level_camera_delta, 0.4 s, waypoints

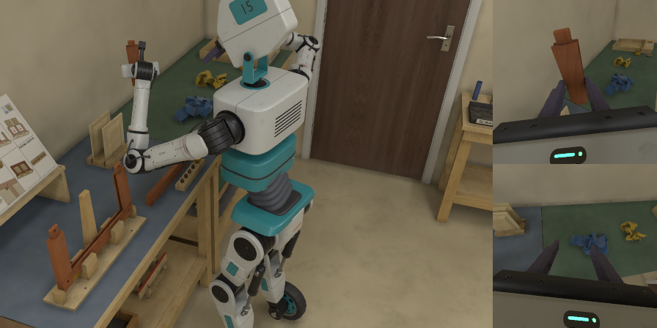R -129 819 2009, -57 72 39, 57 1 82, 72. L -401 773 1773, -30 35 89, 95 0 32, 45. Base. Camera 1194, 1 56 83, 100 -2 0

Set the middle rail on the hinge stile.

R499498497500500500500 L497501496500499500490 B500501514
